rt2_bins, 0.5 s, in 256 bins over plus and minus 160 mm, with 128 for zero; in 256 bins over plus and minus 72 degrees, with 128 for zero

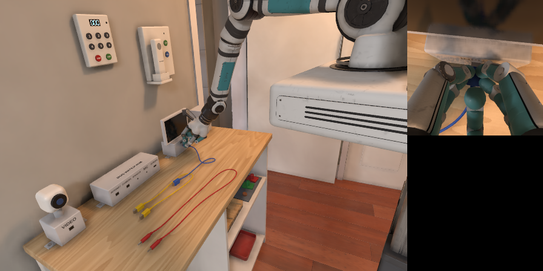R 744 -63 50, 56 27 -78, -37 -76 -53, 17, tips 0 -14 147, 14 -5 147, 7 13 148, 13 -17 94, -15 -9 150. Base. Camera -38 570 512, 67 -63 -39, -71 -70 -9

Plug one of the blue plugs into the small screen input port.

0 123 127 127 128 128 128 251 128 128 128 128 128 128 128 128 128 128 128 128 128 128 128 128 128 128
